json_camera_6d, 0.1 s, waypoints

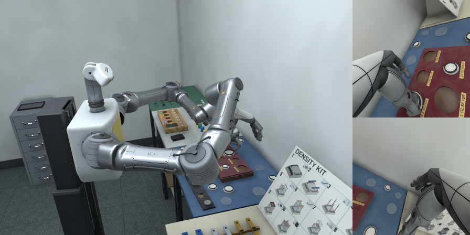R 273 81 1207, 6 91 40, 100 -9 4, 104, tips 9 -10 133, 25 112 135, 7 113 135, -11 113 131. L 277 162 1510, 7 92 40, -88 -13 46, 25, tips 15 -22 123, 17 -80 124, 7 -47 78, -11 -43 70. Base. Camera 851, -6 -91 -40
{"right": {"position": [0.273, 0.081, 1.207], "rotation": [-0.071, -0.397, 0.915, 0.996, -0.086, 0.040], "gripper": 0.104, "thumb": [0.009, -0.010, 0.133], "index": [0.025, 0.112, 0.135], "middle": [0.007, 0.113, 0.135], "ring": [-0.011, 0.113, 0.131]}, "left": {"position": [0.277, 0.162, 1.510], "rotation": [-0.474, 0.379, -0.795, -0.878, -0.133, 0.460], "gripper": 0.025, "thumb": [0.015, -0.022, 0.123], "index": [0.017, -0.080, 0.124], "middle": [0.007, -0.047, 0.078], "ring": [-0.011, -0.043, 0.070]}, "base": [0.000, 0.000, 0.000]}

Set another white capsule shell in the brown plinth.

{"right": {"position": [0.273, 0.081, 1.206], "rotation": [-0.071, -0.398, 0.915, 0.995, -0.086, 0.040], "gripper": 0.104, "thumb": [0.009, -0.010, 0.133], "index": [0.025, 0.112, 0.135], "middle": [0.007, 0.113, 0.135], "ring": [-0.011, 0.113, 0.131]}, "left": {"position": [0.309, 0.132, 1.575], "rotation": [-0.601, 0.355, -0.717, -0.797, -0.187, 0.575], "gripper": 0.026, "thumb": [0.015, -0.022, 0.123], "index": [0.017, -0.080, 0.124], "middle": [0.007, -0.047, 0.079], "ring": [-0.011, -0.043, 0.071]}, "base": [0.000, 0.000, 0.000]}
